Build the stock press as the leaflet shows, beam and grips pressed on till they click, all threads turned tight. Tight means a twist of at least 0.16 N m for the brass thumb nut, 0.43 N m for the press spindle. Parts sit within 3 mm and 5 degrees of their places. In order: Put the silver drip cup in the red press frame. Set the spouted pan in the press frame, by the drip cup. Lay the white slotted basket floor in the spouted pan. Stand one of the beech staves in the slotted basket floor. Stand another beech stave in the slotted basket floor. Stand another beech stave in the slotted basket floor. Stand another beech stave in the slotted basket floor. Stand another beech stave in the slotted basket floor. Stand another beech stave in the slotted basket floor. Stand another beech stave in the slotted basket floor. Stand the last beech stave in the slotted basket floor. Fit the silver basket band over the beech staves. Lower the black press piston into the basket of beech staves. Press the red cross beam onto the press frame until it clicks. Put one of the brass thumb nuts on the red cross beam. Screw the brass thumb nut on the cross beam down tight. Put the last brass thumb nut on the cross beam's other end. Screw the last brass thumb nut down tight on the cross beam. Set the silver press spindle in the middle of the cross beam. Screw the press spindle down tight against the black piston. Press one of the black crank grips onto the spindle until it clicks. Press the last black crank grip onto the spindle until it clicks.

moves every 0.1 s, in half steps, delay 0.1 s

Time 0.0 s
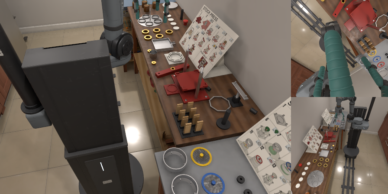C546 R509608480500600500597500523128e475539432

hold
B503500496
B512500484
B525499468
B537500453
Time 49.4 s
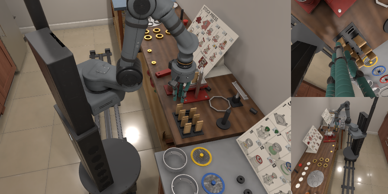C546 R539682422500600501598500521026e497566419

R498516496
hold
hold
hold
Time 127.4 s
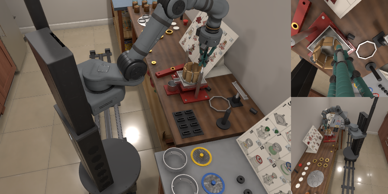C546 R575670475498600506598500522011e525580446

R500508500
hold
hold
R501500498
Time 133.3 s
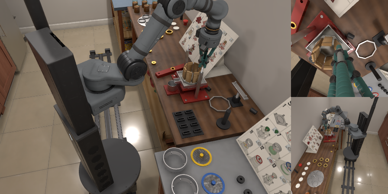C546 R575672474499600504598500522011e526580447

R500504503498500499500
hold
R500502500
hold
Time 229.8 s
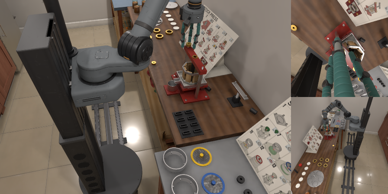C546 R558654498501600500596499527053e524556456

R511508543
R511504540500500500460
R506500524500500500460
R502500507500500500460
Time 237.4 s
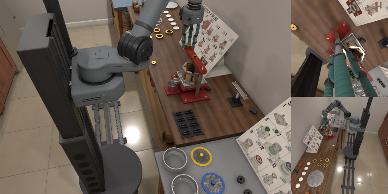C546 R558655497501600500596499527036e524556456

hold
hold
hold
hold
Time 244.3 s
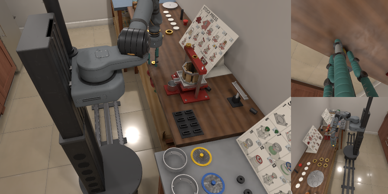C546 R513708529500600500600500498044e505588493

hold
hold
hold
hold
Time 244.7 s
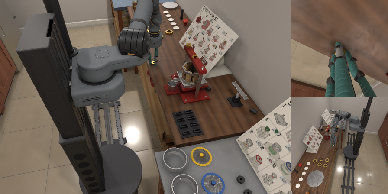C546 R512708529500600500600500498029e505588493

hold
R500500500500500500490
R500498500
R500494500
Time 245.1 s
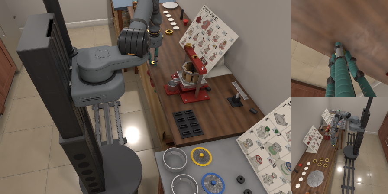C546 R512708529500600500600500498028e505588493

R500488500
R500486500
R500486500
hold
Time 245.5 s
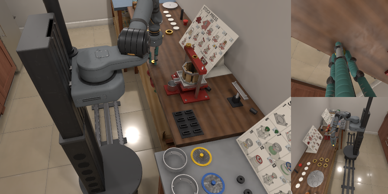C546 R512705529500600500600500498028e505587492

hold
hold
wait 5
R500488500
R501472498
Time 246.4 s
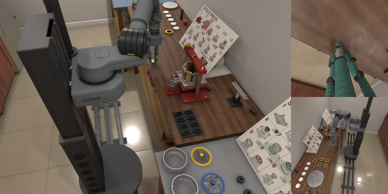C546 R512705529500600500600500498028e505586492

R503446497
R504422495499498502500
R506404492499496502500
R509398486498494499500
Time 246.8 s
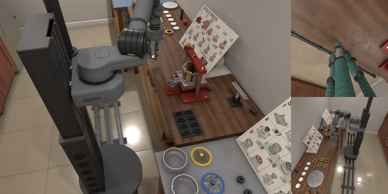C546 R513694529500600500600500499028e505578488

R514396477498490499500
R517398473497486500500
R525402464499482502500
R531408456499478502500
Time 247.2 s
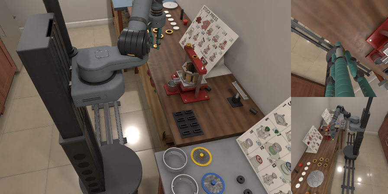C546 R516672525500600500600499506028e504563478

R539416444497474500500
R542428436497470500500
R548442430497466500500
R550454427497464500500
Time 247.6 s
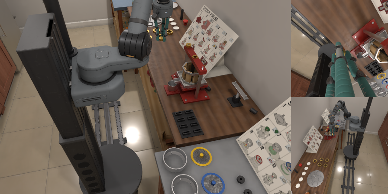C546 R523653514500600500597500525028e506552464

R551468426498462499500
R550478424500462500500
R551488426499464502500
R551494426497464500500
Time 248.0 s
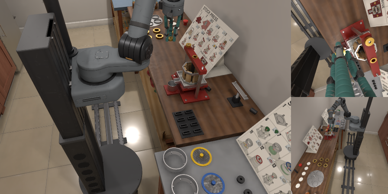C546 R534646498500600501586499551028e510547450

R550498427498462499500
R550500427498462499500
R550500427500462500500
R550502427500464500500
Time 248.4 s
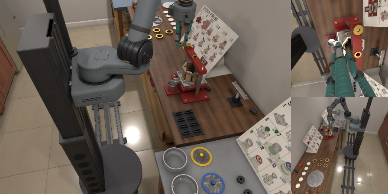C546 R545645482500600500569500572028e513545440

R550504427498464499500
R550504427498462499500
R550504427500462500500
R550506427500464500500
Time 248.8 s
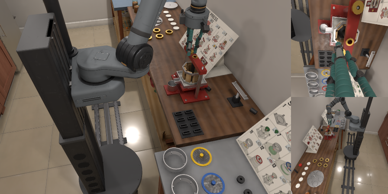C546 R556646466500600500546500589028e518545430

R546512432498466499500
R541516441498470499500
R526518462498480499500
R513518482498490499500
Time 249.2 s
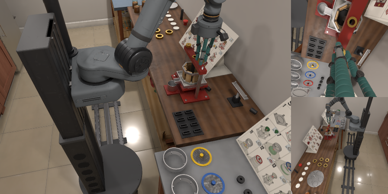C546 R566648452500600500523500597028e523547423

R504512495
hold
hold
hold
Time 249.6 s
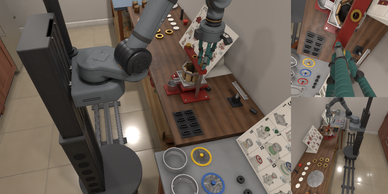C546 R568651449500600499518501598028e524548423

R499500502502500501500
R499502502503500503500
R499506502
R500510500
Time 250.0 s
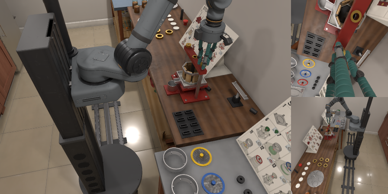C546 R568651450499600500518500598028e524548422

R500512500
R500514500
R500510500
R499504502
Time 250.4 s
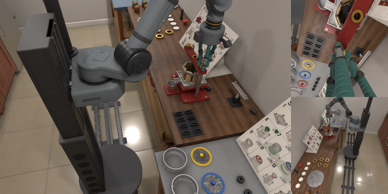C546 R568654449499600500519500598028e525549423

hold
hold
R499504502500544500500
R499504502499592502500
R499502502499610502500e501504498
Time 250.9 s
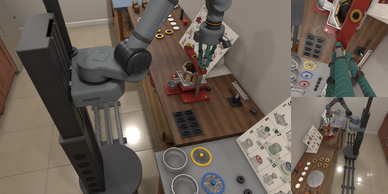C546 R568654449500600500530500595028e525549423

R499502502499612502500
R499502502500608500500
R499502502499596502526
R499502502500558503500
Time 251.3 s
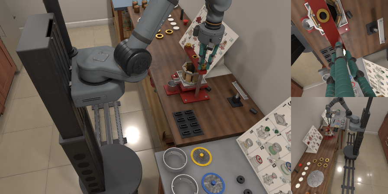C546 R568654449500600500590500544028e525549423

R499502502502522501500
hold
hold
hold
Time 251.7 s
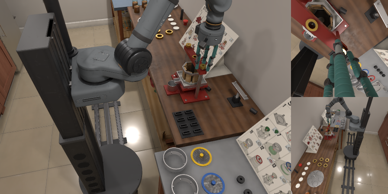C546 R567654450499600501598501518047e526549423

R503502497
R513506485
R523510472500500500476
R527508468
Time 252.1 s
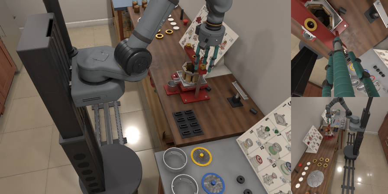C546 R569654448499600501598501519054e526549422

R526504469500500500460
R518500481498500499460
R506500492498500499460
R495500506500500500466
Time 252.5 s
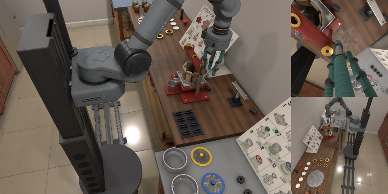C546 R574655442499600501598501519034e529551420

R487500510
R472500505
R459500502
R451500509
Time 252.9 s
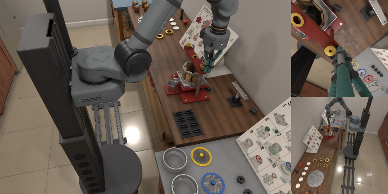C546 R571656443500600500598500519002e528550420

R448500525
R462498546
R484498557
R508498553
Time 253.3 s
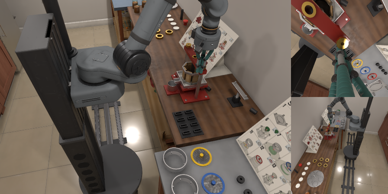C546 R562656445499600500598501518002e523547421

R521500541
R541498532
R556498518
R561500496
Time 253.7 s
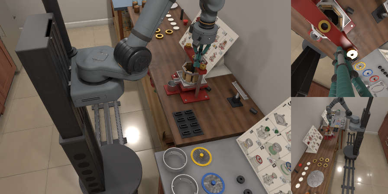C546 R562655455497600501598503518002e525549427

R547502474
R531500463
R517500452
R499502439
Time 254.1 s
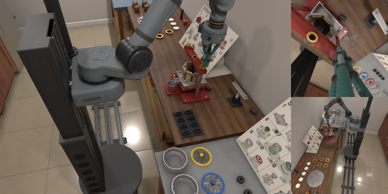C546 R573655455499600502598500519002e529552427

R476502435
R449500455
R450498485
R452500507
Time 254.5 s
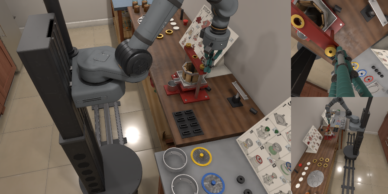C546 R571655443501600501598499518002e527549420

R457502527
R464500546
R483498558
R506498555
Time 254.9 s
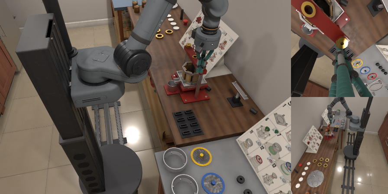C546 R562656445499600500598501518002e523547421

R521500541
R540500530
R556500518
R559500495
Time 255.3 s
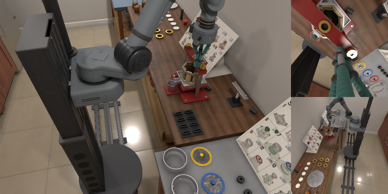C546 R562655455498600501598502518002e525549427

R550500474
R531500463
R517500452
R497502441
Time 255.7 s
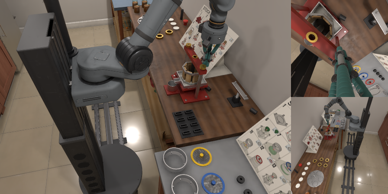C546 R573655455499600502598500519002e529551427

R474502437
R449500455
R449498483
R454500508
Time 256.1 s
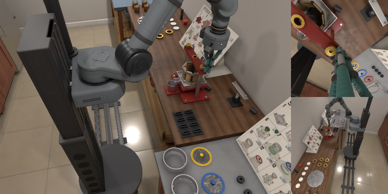C546 R571655443500600501598499518002e527549420

R456502528
R464500546
R484498557
R508498553
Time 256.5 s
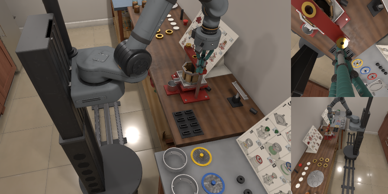C546 R562656445499600500598501518002e523547421

R521500541
R541500532
R556500518
R559502495
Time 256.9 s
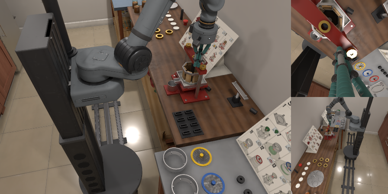C546 R562655455498600501598502518002e525549427

R547502474
R531500463
R517500452
R499500439
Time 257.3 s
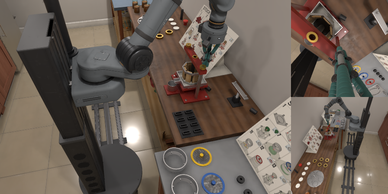C546 R573655455499600502598500519002e529551427

R480502437
R476502451
R496498476497500500540
R512500489497500500540
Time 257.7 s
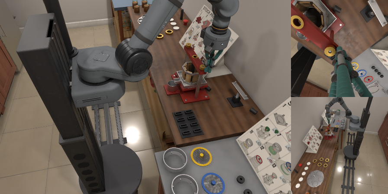C546 R572655444500600501598500518002e529550421

R512504492499500502540
R505500491500500500540
R500498497500500500537
hold
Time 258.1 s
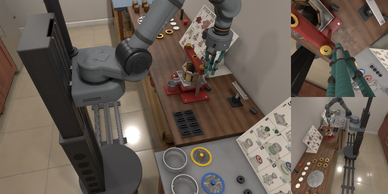C546 R574656442499600500598501519026e529550420

hold
hold
hold
hold
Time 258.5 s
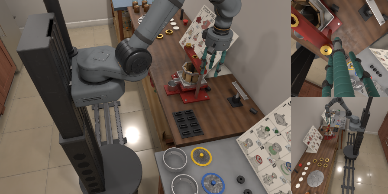C546 R574656442499600500598501519054e530551420

R500500497
hold
hold
hold
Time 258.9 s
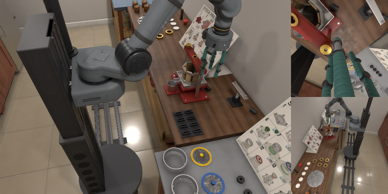C546 R574656442499600500598501519054e530550420

hold
R499500504
R492500509
R482500522
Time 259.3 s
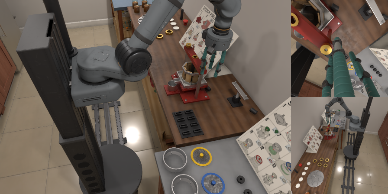C546 R574655442499600500598501519054e530550420

R473498532500500500496
R470496533
R477496525
R488498514
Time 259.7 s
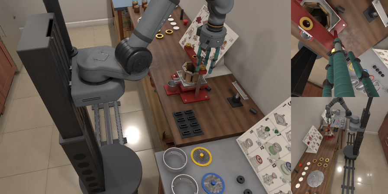C546 R568655448499600500598501519050e527549423

hold
R500500500
R500500500500500500471
hold
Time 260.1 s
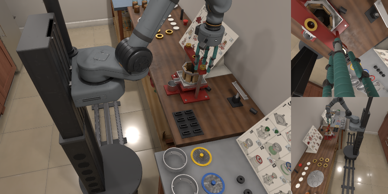C546 R568655449499600500598501519050e526549424

hold
hold
hold
hold
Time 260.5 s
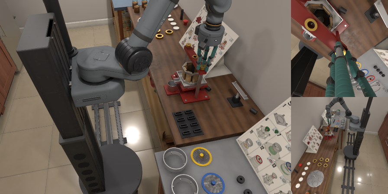C546 R568655449499600500598501519029e526549424

hold
hold
R498500499500506500490
R498500499500536500500
